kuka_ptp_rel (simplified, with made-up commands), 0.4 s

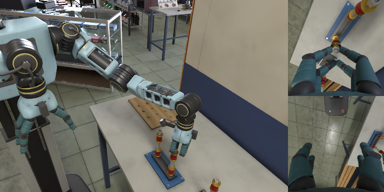R joints 100 20 -83 99 101 -99 -9, 412 -8 392, 0 0 -100, 0 100 0, 112, tips 19 -66 131, 19 66 131, -19 66 131, -19 -66 131. L joints 52 25 -17 49 28 -98 -74, 592 382 181, 0 0 -100, -35 94 0, 12, tips 19 14 131, 19 -14 130, -19 -5 127, -19 7 127. Torso joints 888. Base. Camera 883 -94 802, -60 57 -57, 67 74 3

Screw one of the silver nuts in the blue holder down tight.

R: PTP_REL {A1 0.01, A2 0.01, A3 0.01, A4 0.06, A5 0.01, A6 0.00, A7 0.05}
L: PTP_REL {A1 -0.89, A2 3.07, A3 -7.15, A4 4.80, A5 7.39, A6 0.14, A7 -44.90}
L: GRIP(0.0)
L: SET_thumb({thumb_x 0.0, thumb_y 1.1, thumb_z 0.2})
L: SET_index({index_x 0.0, index_y -1.0, index_z 1.0})
L: SET_middle({middle_x 0.0, middle_y -1.1, middle_z 0.0})
L: SET_ring({ring_x 0.0, ring_y 1.2, ring_z 0.2})
